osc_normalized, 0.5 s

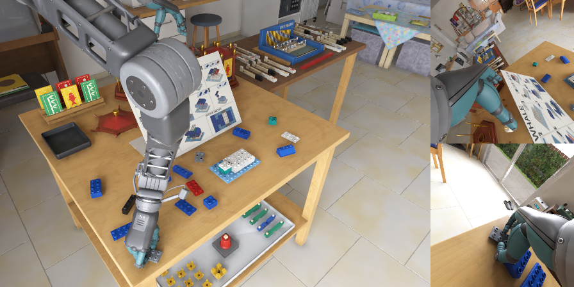R 68 -467 -3, -1 0 -100, -86 -51 0, 15, tips 17 25 106, 17 68 107, 7 43 69, -10 40 61. L 457 -51 378, 0 0 -100, -100 0 0, 96, tips 15 12 123, 21 -106 124, 4 -106 125, -13 -107 122. Base. Camera -103 -931 747, 51 59 -62, 76 -65 0

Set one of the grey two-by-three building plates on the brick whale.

[0.129, 0.095, 0.285, -0.025, -0.029, -0.168, 0.76, 0.000, 0.000, 0.000, 0.000, 0.000, 0.000, 0.000, 0.000, -0.021, 0.000, 0.003, -0.016, 0.000, 0.000, 0.000, 0.000, 0.000, 0.000, -1.00, 0.000, 0.000, 0.000, 0.000, 0.000, 0.000, 0.000, 0.000, 0.000, 0.000, 0.000, 0.000, 0.000, 0.000, 0.000]
